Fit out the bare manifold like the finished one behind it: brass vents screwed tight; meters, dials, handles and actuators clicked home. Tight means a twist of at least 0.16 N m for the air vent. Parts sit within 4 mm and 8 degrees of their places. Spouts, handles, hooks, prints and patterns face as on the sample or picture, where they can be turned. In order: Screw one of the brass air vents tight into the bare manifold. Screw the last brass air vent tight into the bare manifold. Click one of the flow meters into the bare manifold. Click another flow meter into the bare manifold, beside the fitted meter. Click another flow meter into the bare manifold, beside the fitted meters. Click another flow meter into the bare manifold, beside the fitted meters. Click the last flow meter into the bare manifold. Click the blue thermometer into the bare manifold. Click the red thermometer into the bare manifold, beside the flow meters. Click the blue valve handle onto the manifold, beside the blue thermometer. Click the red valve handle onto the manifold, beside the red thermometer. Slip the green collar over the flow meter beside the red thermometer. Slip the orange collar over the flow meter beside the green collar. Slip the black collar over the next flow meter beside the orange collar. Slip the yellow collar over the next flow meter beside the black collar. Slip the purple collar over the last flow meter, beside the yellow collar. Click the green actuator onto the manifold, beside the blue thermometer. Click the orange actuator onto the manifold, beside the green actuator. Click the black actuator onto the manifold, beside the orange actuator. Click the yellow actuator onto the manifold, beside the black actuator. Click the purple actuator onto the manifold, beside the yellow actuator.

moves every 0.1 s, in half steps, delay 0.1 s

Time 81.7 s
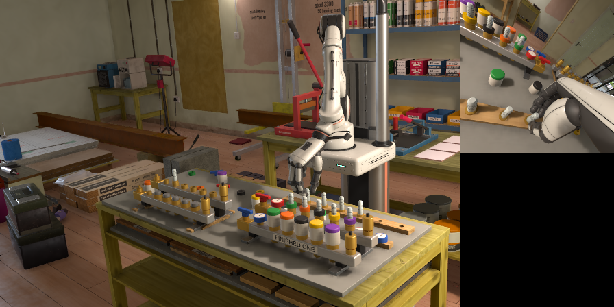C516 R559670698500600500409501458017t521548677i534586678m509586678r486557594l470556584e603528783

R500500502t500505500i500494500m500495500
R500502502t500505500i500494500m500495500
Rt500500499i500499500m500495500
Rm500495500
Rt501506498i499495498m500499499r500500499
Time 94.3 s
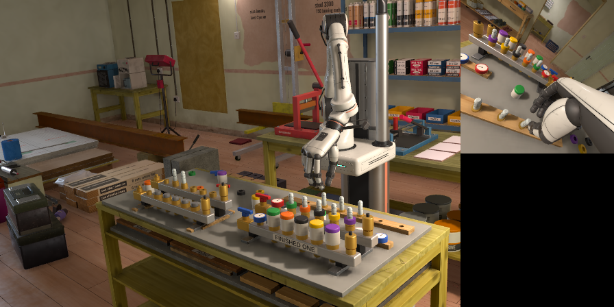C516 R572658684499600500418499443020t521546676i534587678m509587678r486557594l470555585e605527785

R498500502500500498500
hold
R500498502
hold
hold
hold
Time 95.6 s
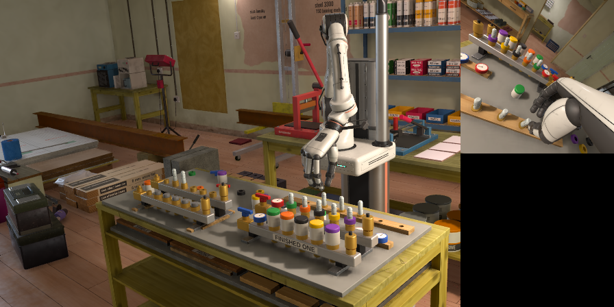C516 R572659685500600500418500443020t521546676i534587678m509587678r486557594l470555585e605527785

R501542504
R500536502
R500526502
R498514502
Rt500502500i500497500m500498500
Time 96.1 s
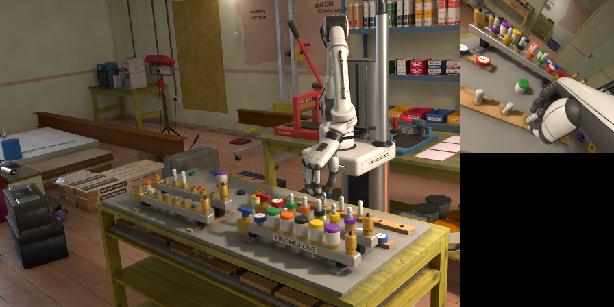C516 R572669685500600500418500443020t521546676i534587678m509587678r486557594l470555585e605529778

R498500502t500504500i500495500m500495500
R500502502i500495500
Rt500504500i500494500m500495500
Rt500504500i500494500m500495500
R499500504i500499499m500495500
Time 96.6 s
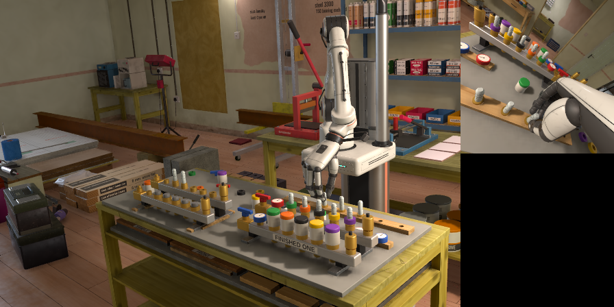C516 R572670685500600500418500443011t522550676i534582678m509582678r486557594l470555585e604529777

Rt500499500m500495500
Rm500495500
Rt500504499i499496499m500499499
Rt501510497i499494499m500499498r500501496l500501497
Rt501513496i499494499m500499498r500500496l501501496
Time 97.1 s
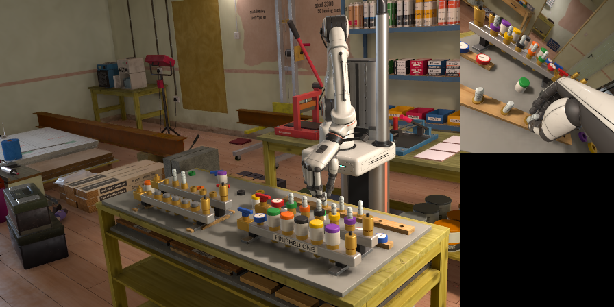C516 R572670685500600500418500443007t521550677i534581678m509576678r486557594l470555585e604529777

Rt501511497m500497498r500500496
Ri498493498r500500496l501501496
Rr500500496
Rt501510497r500501496l500501497
Rm499496499r500501496l500501497
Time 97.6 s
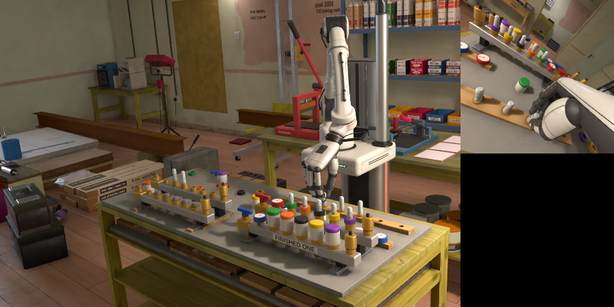C516 R572670685500600500418500443005t521553676i534581678m509577677r486557587l470557579e604529777

R500496502i499492498r500501496l500501497
R500486502r500501496l500501497
R496474503t502511497m500497498r499501497l500501497
R479458507500504500500
R455448511500506500500t502512496i498492497m500497498r499502498l500501498
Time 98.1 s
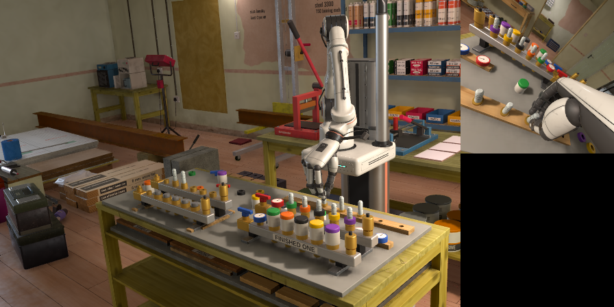C516 R572668685500600500418500443004t521553676i535580679m508576677r486559582l469559574e605529779

R428454518502510500500t502513496i497491496m500496498
R408464523502512500500t503514496i497490496m500495498
R401470524500512500500r500501499
R399474526500512500500r500501499
R399476526500514502500
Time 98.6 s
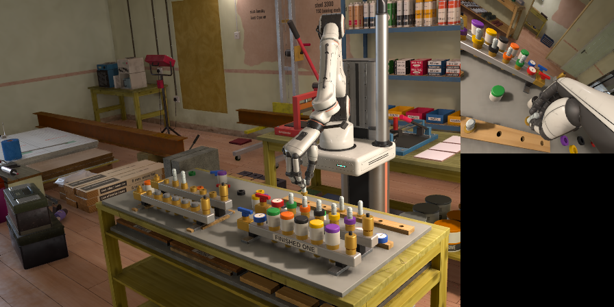C516 R552657690501600500413501451003t521553676i534581678m509575677r486560580l469560572e602527787

R399478524500514502500
R399480524500514502500
R399482526500514502500
R397480527499514504500
R399480524501512504500
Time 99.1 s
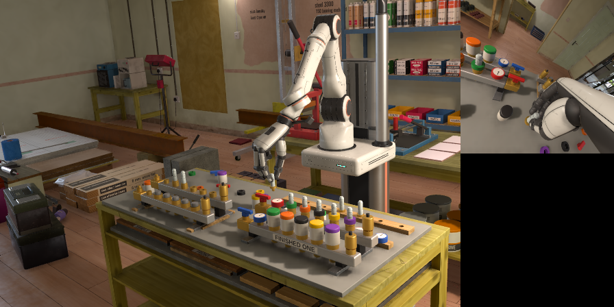C516 R524651696502600500407502462003t521553676i534581678m509575677r486561579l469560572e597528785

R399482524500512502500
R397482525500514502500
R397482527501514504500
R399480526501514504500
R401482524500514502500
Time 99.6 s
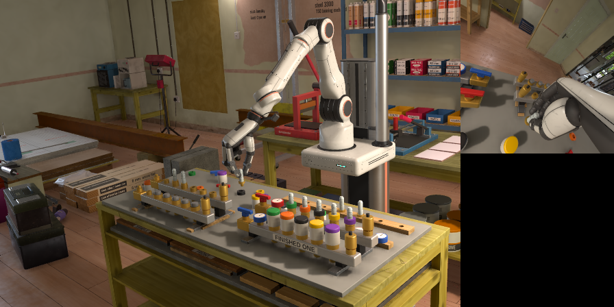C516 R496646703501600500404501474003t521553676i534581678m509575677r486561579l469560572e587530781

R397482525500514502500
R399484524501512504500
R399484526501512504500m500497499
R404486523500512502500
R414488522500512502500
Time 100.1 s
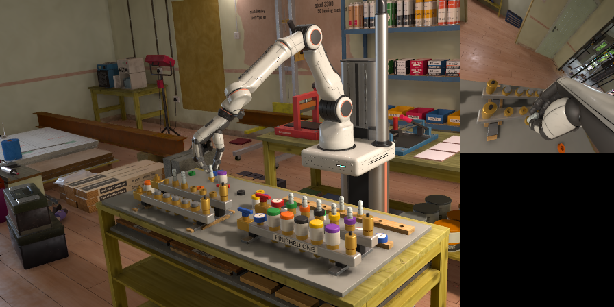C516 R468642709501600501401501485003t521553676i534581678m509575677r486561579l469560572e574536776

R438494516499508504500
R461498510499504504500
R483502505
R498504500t503512497
Rt503510497i498491497m500498499
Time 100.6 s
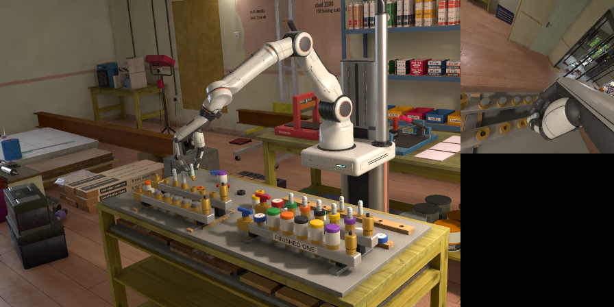C516 R452641713501600500400501491003t521554676i534581678m509576677r486561579l469560572e565541774

hold
hold
Rt502510497
hold
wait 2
R504498499
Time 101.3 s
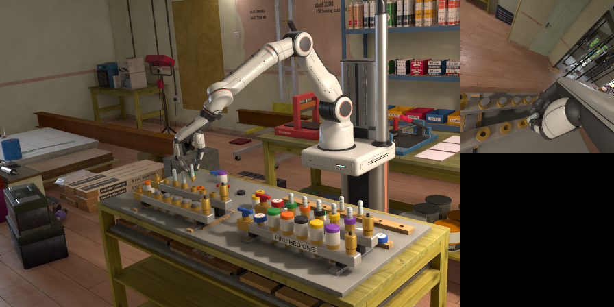C516 R452642713500600500400500491004t521553676i534581679m509576677r486561579l469560572e565541774

hold
hold
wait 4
R500504502
R498512502
R498520502
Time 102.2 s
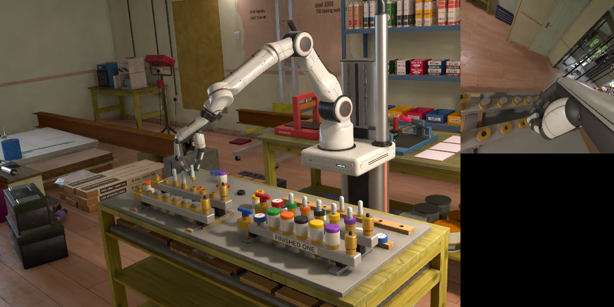C516 R452642712500600500400500491004t521553676i534581679m509576677r486561579l469560572e565541774

R498520502
R500520502
R502518502
R502512502
hold
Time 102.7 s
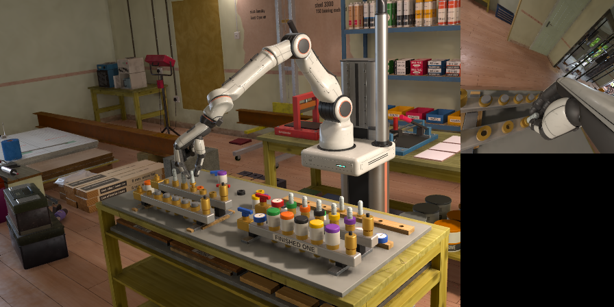C516 R452648712500600500400500491004t521553676i534581679m509576677r486561579l469560572e563543773

hold
hold
hold
R502506502t503513496i498489496
R502514502t504521493i497486495m499494497r500500501l501499501
R502516502t504525491i496484494m499492496
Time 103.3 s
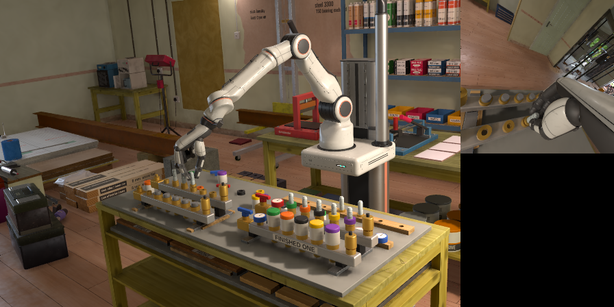C516 R452650713500600500400500491003t521553676i535581678m509576677r486561579l469560572e563543773

R502514502t504526490i496483494m499491496
R505518503t505528489i495481493m499490496r500501499l500501500
R503522504t506533486i495480492m499490495
R503526504t507536484i495478491m500490495
R503530504t505535484i496480492m500488493
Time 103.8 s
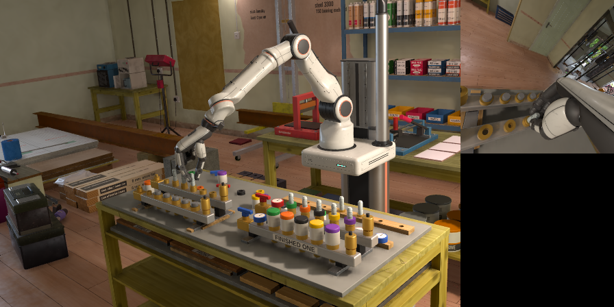C516 R452651712499600499400499491001t520554676i534580678m508572676r486561580l469560573e563543772

R503530504
Rt505535485
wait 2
R502518502
R500506502
R500500502
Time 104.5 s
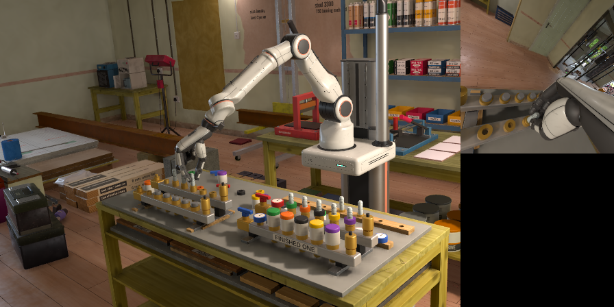C516 R452651712499600499400499491000t521554676i535580678m509572676r486561580l469560573e563543772

R500494500
R500494500
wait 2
Rt502518494i497490497m499494497
R500496500t500499500i500499500m500499500
Ri500501500m500501500
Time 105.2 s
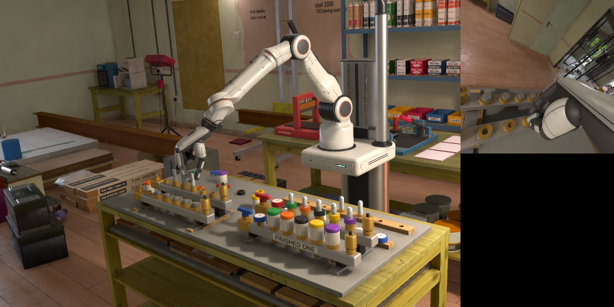C516 R452651712500600500400500491001t521554676i534580679m509573676r486561580l469560573e563543772

Rt500499500i500502500m500502500
Rt500499499i500502499m500503499
Rt500498500i500503500m500504500
Rt500494500i499506500m501512501r500497504l501497503
Ri499506500m501514502r500496505l500498504
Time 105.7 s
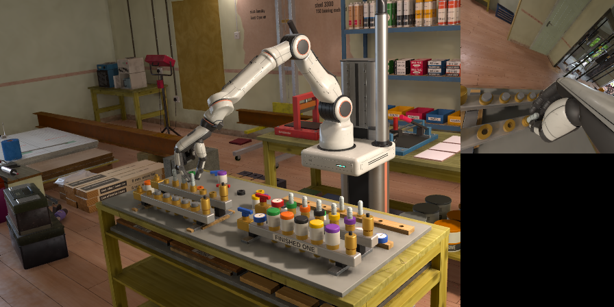C516 R452651713500600500400500491008t521550676i535584678m509575676r486561580l469560573e563544772

Rt501498501i499502500m500513502r500497510l501497508
R502492502t501500500m500503501l501499505
R502480502i500498500m499499500r500500506
R506460501m500497500r500500503l500500502
R512440498500498500500r500500503l500500502
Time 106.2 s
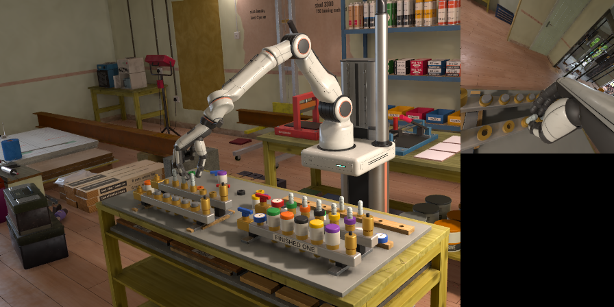C516 R452648712500600500400500491019t521547676i534587678m509587678r486557591l469556580e563543773

R535442490500494500500t500499500i500501499m500500501l500500502
R572462478500488500500i500501500m500501500r500500502l501500502
R595486473502486500500l501500502
R603498471502484500500
R601504472500484498500l500499501
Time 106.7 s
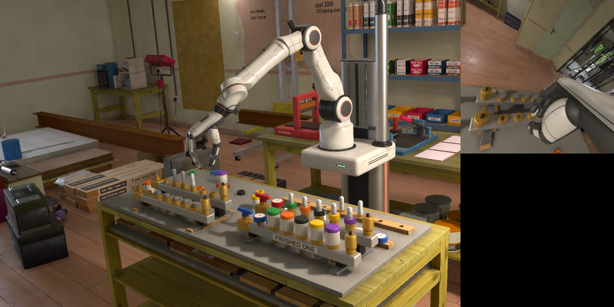C516 R468638707499600501402499483020t521546676i534587678m509587678r486557594l470556584e574536777

R601508472500486498500
R601510470500486498500
R599512470499486496500
R601514472499486496500
R599514472500484498500
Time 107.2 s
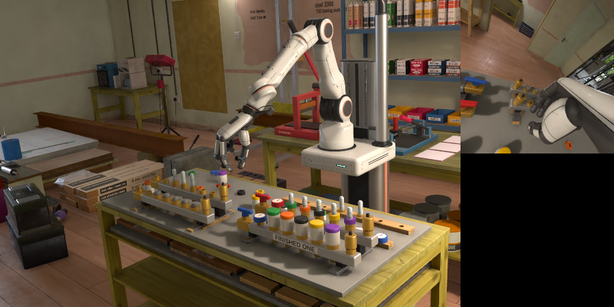C516 R496640699499600500405499469020t521546676i534587678m509587678r486557594l469555584e588530781

R599514472500484498500
R599514472499486496500
R599514472499486496500
R601516472500484498500
R601516470500484498500
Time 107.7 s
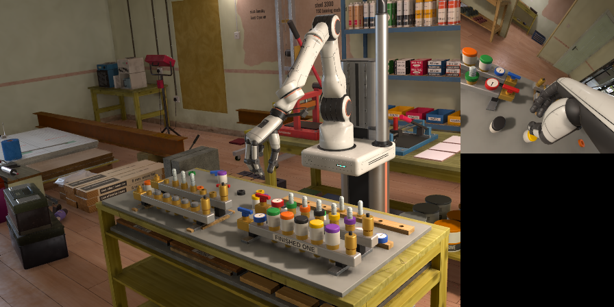C516 R523644691499600500410499456020t521546676i534587678m509587678r486557594l469555584e597528785

R597516470500486498500
R599516470500486498500
R597516472499486496500
R599516472501484496500
R597518472500484498500
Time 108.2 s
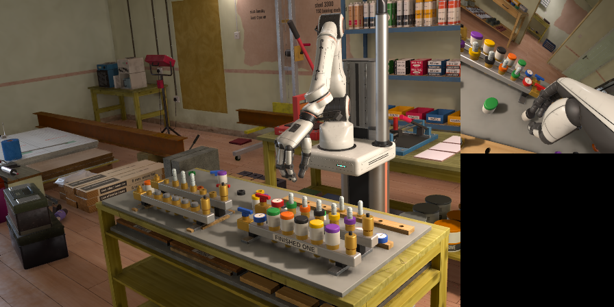C516 R550648682499600500417499444020t521546676i534587678m509587678r486557594l469555584e602527787

R599520472500484498500
R595520473499486496500
R593522473499486496500
R587524474500486498500
R568524481500488498500
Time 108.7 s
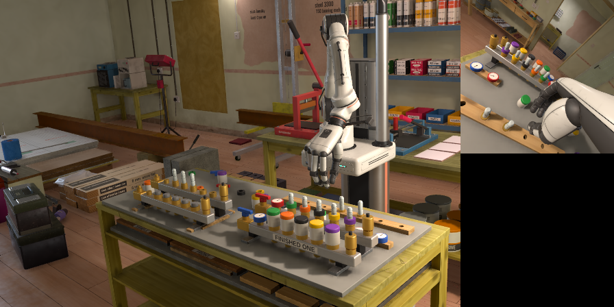C516 R577654674499600500426499433020t521546676i534587678m509587678r486557594l469555584e605528783

R541522489
R519518495
R506510499
R500504502500498498500
hold
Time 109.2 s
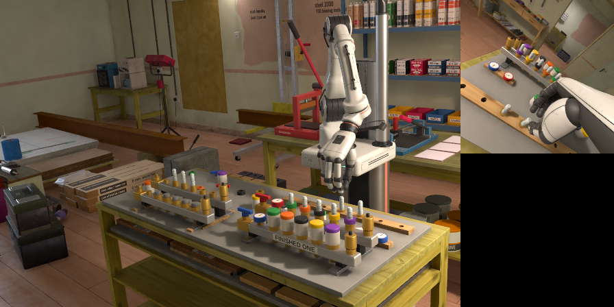C516 R586659672499600500428500430020t521546676i534587678m509587678r486557594l469555584e607529778

hold
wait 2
R498498502
R496498503
R496498503
hold
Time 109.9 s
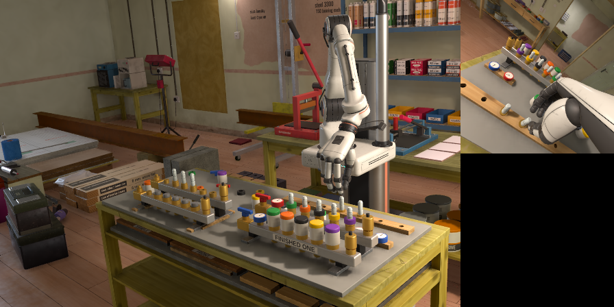C516 R585659672500600500429500430020t521546676i534587678m509588678r486557594l469555584e607529778

hold
R500506502
R500518502
R501532504
R501540504
R500536502
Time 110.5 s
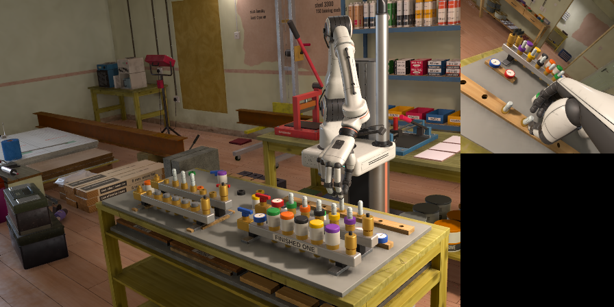C516 R585664672500600500429500430020t521546676i534587678m509588678r486557594l469555584e607530775

R498524502
R498510502
R500504502t500502500i500496500m500497500
Rt500504500i500494500m500495500
R500500502i500494499m500495500
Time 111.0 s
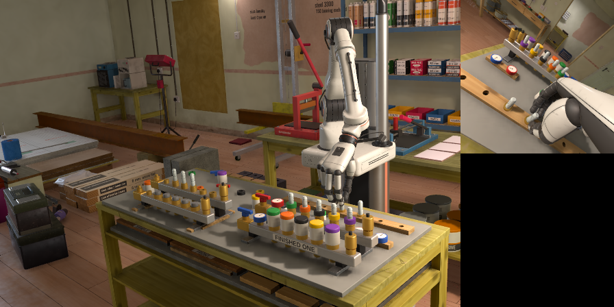C516 R585670672500600500429500430017t521547676i534585678m509586678r486557594l469555584e607531771

R498500502t500504500i500493499m500495500
Rt500503500i500494500m500495500
Rt500499500i499500500m500495500
R500500502m500495500
Rm500495500
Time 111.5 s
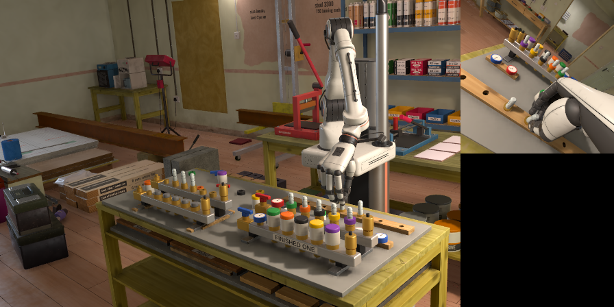C516 R585670672500600500429500430009t521549677i534580678m509578678r486557594l469555584e607531770

Rt501506499i500494499m500499499r500500499l501500499
R498496502t501511498i499492499m499498498r500500496l501501496
R498486502
R496474503498502500500t501510497i498493498m499496498r500500496l501501496
R475458508498506500500r500500496l501501497
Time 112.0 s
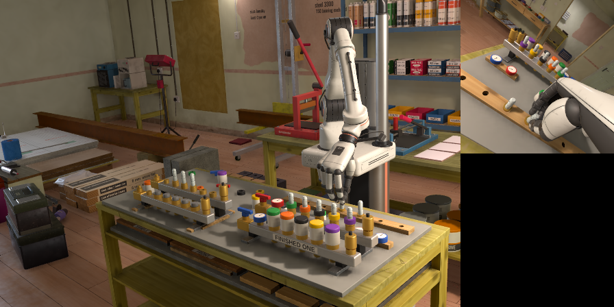C516 R585668672500600500429500430005t521551677i534579679m508576677r486557590l470556581e607531771

R450450516500508500500i499492497m500497498r500500496l501501497
R423454522502512500500t502510497i498491497m500497498r500501496l500501497
R405464525500514500500t502512496r500501496l500501497
R399472526500514500500t502511497m500498499r499501496l500501497
R399476528500516500500t503512497m500497499r499501496l500501497
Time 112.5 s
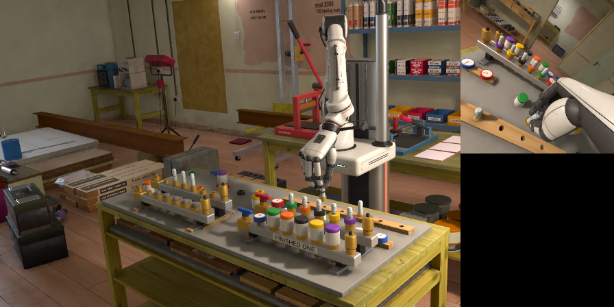C516 R567657676500600499422500437004t520552676i534579679m508575677r486558584l470558576e604528780

R399478528500516502500t503513497i498489496r499501497l500501497
R397478529500514502500t503513496r500501497
R395478527500514502500m500496498r500502498l500501499
R395480529500516502500
R397482529500516502500
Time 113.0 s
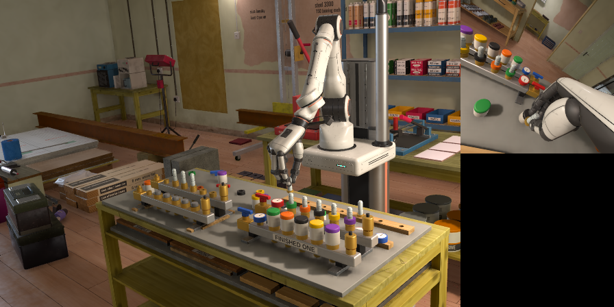C516 R538652684501600500414501449003t520552676i535579679m509576677r486560580l469560572e599528782

R399482528500516502500
R397482529501516504500
R397482527501514504500
R399482526500514502500t504512496r499501499
R397482529500516502500
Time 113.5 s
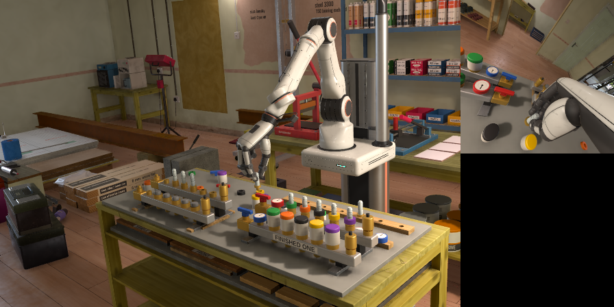C516 R509647691501600500408501461003t520552676i535579679m509576677r486560580l469560572e592530780

R399484528501516504500i497489495m500497499
R399482526501514504500
R397482527498514502500
R399484528498516502500
R403486528501516504500t505513496i497489496
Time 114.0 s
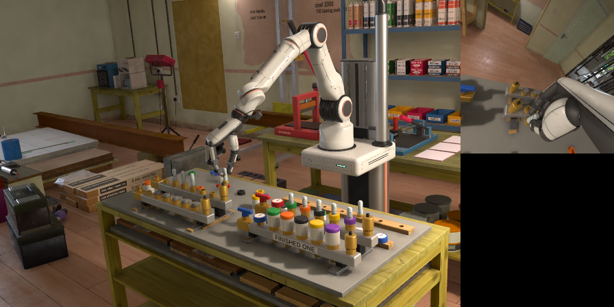C516 R481643698501600499403501475004t520552676i534579678m509575677r485561579l469560572e580534776

R411488524501514504500
R434494517500508502500
R457498511500504502500
R483502505
R498504502t505511497m500499500
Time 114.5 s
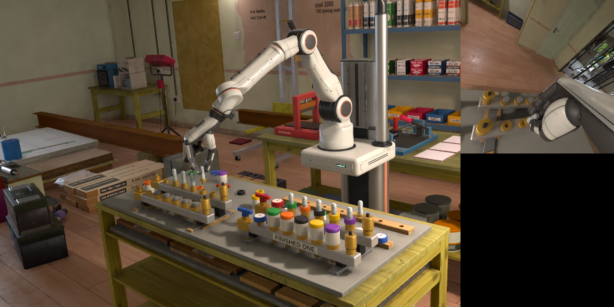C516 R462641703501600500401501483004t521552676i534579678m509575677r485561579l469560572e570539773

Rt505509497i497490496
Rt505508498i497491497m500500501
Rm500500499
Rt504509498m500501500
hold
